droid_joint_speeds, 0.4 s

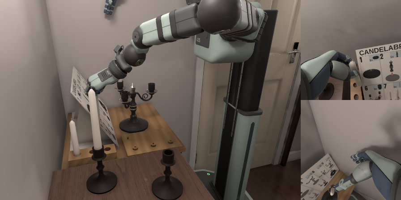R joints 170 -1 14 95 38 -50 67, 517 -204 539, 32 33 -89, 20 -94 -28, 81, tips 13 -10 103, 18 89 104, 3 90 105, -11 90 102. L joints 104 50 64 110 36 32 -2, 583 165 261, 27 -52 -81, -89 -45 0, 11, tips 12 -26 104, 21 -47 106, 5 -51 105, -8 -34 48. Torso joints 806. Base. Camera 515 884 515, -16 -91 -38, -98 18 -1

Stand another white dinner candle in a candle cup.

[0.00, 0.00, 0.00, 0.00, 0.00, 0.00, 0.00, 0.00, 0.000, 0.000, 0.000, 0.000, 0.000, 0.000, 0.000, 0.000, 0.000, 0.000, 0.000, 0.000, 0.48, -0.23, 0.20, 0.44, 0.72, -0.16, 0.76, 1.00, 0.000, 0.000, 0.000, 0.000, 0.000, 0.000, 0.000, 0.000, 0.000, 0.000, 0.000, 0.000, 0.000, 0.000, 0.000, 0.000]
